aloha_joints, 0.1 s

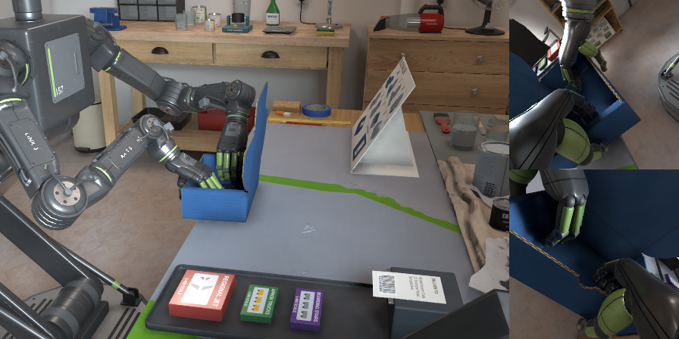R joints 37 23 -67 115 5 -91 68, 434 -37 733, 9 1 -100, 100 2 9, 63, tips 15 9 124, 21 88 125, 4 85 124, -12 80 121, -28 82 110. L joints 43 28 -41 87 78 -84 -56, 471 107 753, 0 0 -100, 5 100 0, 37, tips 15 -20 125, 21 -73 125, 4 -72 125, -13 -69 121, -28 -72 110. Torso joints 327. Base. Camera 768 -1212 1324, -15 91 -38, 99 17 0
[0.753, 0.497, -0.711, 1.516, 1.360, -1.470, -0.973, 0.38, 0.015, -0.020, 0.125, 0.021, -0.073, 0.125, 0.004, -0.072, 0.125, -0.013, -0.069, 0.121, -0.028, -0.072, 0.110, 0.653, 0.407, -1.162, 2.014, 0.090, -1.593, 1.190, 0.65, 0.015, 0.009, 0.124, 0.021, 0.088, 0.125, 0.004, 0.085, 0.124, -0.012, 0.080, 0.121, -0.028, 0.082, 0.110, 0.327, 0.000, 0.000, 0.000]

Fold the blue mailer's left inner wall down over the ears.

[0.751, 0.500, -0.708, 1.511, 1.363, -1.469, -0.979, 0.26, 0.016, -0.033, 0.123, 0.021, -0.068, 0.125, 0.004, -0.071, 0.125, -0.013, -0.068, 0.122, -0.028, -0.070, 0.110, 0.648, 0.406, -1.160, 1.990, 0.120, -1.591, 1.183, 0.63, 0.015, 0.009, 0.124, 0.021, 0.086, 0.125, 0.004, 0.083, 0.125, -0.012, 0.079, 0.121, -0.028, 0.082, 0.109, 0.327, 0.000, 0.000, 0.000]
